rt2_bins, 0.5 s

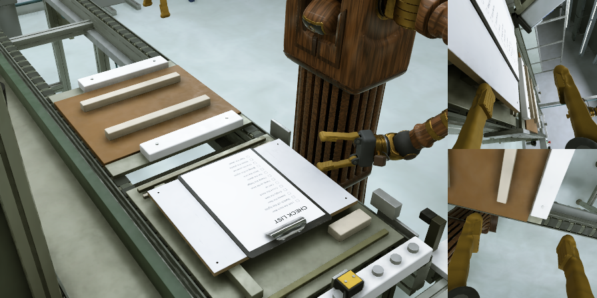R 457 -400 1172, 0 0 -100, 0 -100 0, 100. L 379 300 1005, 86 -50 -5, 4 -2 100, 81. Camera 1177 1018 1784, -46 -66 -59, -82 57 0

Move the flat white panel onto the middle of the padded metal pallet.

0 128 128 128 128 128 128 1 96 130 168 145 156 131 51
